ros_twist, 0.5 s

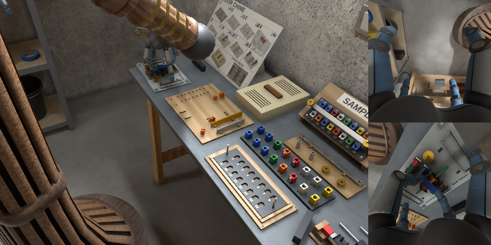R 651 7 44, -1 -1 -100, 86 -51 0, 42, tips 0 -32 179, 116 0 177, 0 30 179, -116 0 177. L 293 654 277, 0 0 -100, 39 -92 0, 195, tips 0 110 179, 110 0 179, 0 -110 179, -110 0 179. Base. Camera -300 -779 788, 61 43 -66, 57 -82 0

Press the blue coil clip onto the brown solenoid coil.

right_twist: {linear: {x: -0.001, y: -0.001, z: -0.025}, angular: {x: 0.00, y: 0.00, z: 0.00}}
right_gripper: {position: 0.026}
right_thumb: {thumb_x: 0.000, thumb_y: 0.022, thumb_z: -0.015}
right_index: {index_x: -0.001, index_y: 0.000, index_z: 0.001}
right_middle: {middle_x: 0.000, middle_y: -0.029, middle_z: -0.022}
right_ring: {ring_x: -0.001, ring_y: 0.000, ring_z: -0.002}
left_twist: {linear: {x: -0.001, y: 0.000, z: 0.000}, angular: {x: 0.00, y: 0.00, z: 0.00}}
left_gripper: {position: 0.195}
left_thumb: {thumb_x: 0.000, thumb_y: 0.000, thumb_z: 0.000}
left_index: {index_x: 0.000, index_y: 0.000, index_z: 0.000}
left_middle: {middle_x: 0.000, middle_y: 0.000, middle_z: 0.000}
left_ring: {ring_x: 0.000, ring_y: 0.000, ring_z: 0.000}
cmd_vel: {linear: {x: 0.000, y: 0.000}, angular: {z: 0.000}}
